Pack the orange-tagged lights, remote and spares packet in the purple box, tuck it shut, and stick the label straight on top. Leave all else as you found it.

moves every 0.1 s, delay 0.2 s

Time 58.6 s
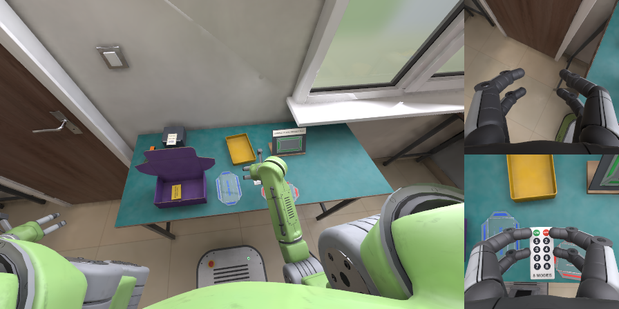C555 R525669343494588547599500514023t518480629i518518628m482525630r482474630e546636242 L328658285470582549585500552055t518536646i518465646m482465646r482535646e417637243

B500521500
B500530500
B500538500
B500545500
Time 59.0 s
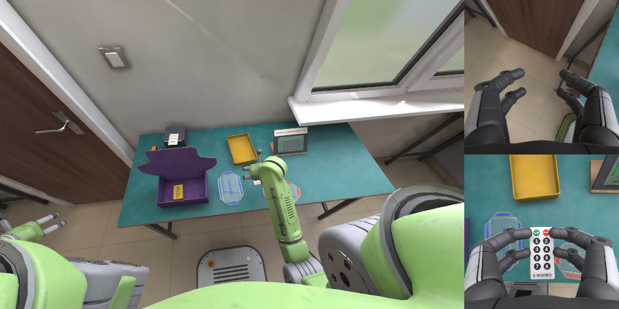C555 R524669343493588547599500514023t518480629i518518628m482525630r482474630e541636241 L327657285470582549585500552055t518536646i518465646m482465646r482535646e413637243

B500551500
B500554500
B500557500
B500559500
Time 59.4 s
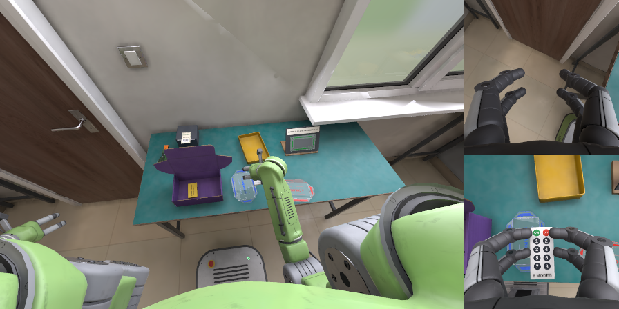C555 R525669343493588547599500514023t518480629i518518628m482525630r482474630e542636241 L328658285470582549585500552055t518536646i518465646m482465646r482535646e414637243

B500560500
B500558500
B500556500
B500552500
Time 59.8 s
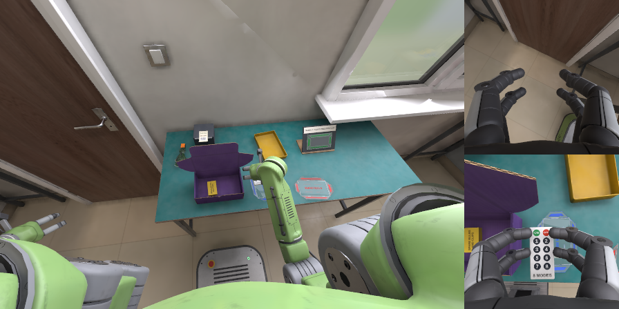C555 R525669343493588547599500514023t518480629i518518628m482525630r482474630e542636241 L328658285470582549585500552055t518536646i518465646m482465646r482535646e414637243

B500546500
B500539500
B500531500
B500523500
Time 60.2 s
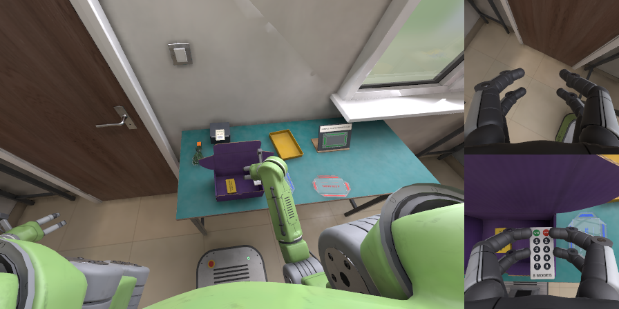C555 R526669343494588547599500514023t518480629i518518628m482525630r482474630e545636242 L329658285471582549585499552055t518536646i518465646m482465646r482535646e416637243

B500514500
hold
hold
B500500500
